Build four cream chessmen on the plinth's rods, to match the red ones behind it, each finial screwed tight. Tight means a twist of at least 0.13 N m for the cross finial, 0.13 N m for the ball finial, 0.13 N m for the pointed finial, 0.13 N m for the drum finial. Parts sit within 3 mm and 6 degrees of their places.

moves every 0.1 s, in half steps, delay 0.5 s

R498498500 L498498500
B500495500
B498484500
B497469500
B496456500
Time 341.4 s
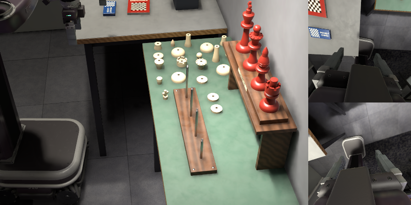C541 R421743619499600500497500400094e399619616 L443742688499600500497500400094e407626696

B495448500
B494445500
B494448500
B495457500
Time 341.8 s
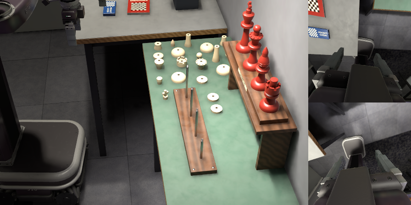C541 R420742616499600499497499400094e398619613 L442743685499600500497499400094e406626693

B497469500
B499485500
B504495496
B511497489
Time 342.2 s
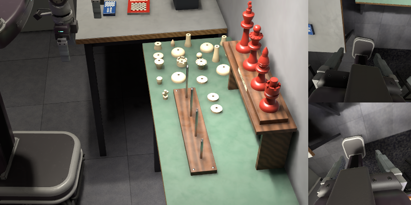C541 R417743591499600500497500400094e396619592 L439742660499600501497501400094e404626672

B520493480
B529489470
B538485462
B545482455
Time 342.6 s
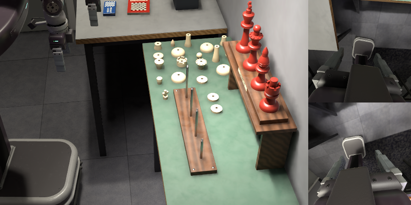C541 R416743580499600500497500400094e394619579 L438742649499600501497501400094e402626658

B550479448
B555477442
B559475439
B563473436
